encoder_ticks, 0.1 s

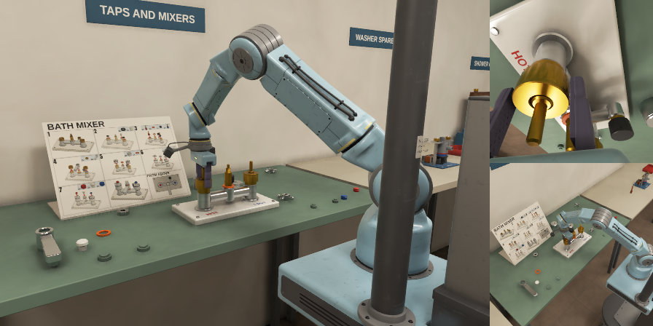R joints -39 45 -35 89 13 65 74, 602 168 106, 0 0 -100, 99 -14 0, 54. Torso joints 532. Base. Camera -388 697 397, 80 -56 -21, -57 -82 1
1605,2565,1646,3061,2190,2783,2895,54,532,0,0,2048

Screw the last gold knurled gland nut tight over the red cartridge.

1648,2544,1744,3055,2115,2757,2647,54,532,0,0,2048
